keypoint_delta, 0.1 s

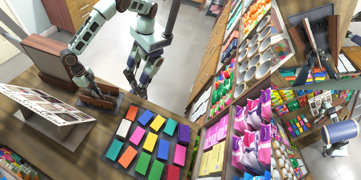R -182 716 463, 33 94 -9, 24 0 97, 19. Base. Camera 1656, 6 82 57, 100 -7 0

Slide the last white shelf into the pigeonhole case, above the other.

R501499500498501500498501500
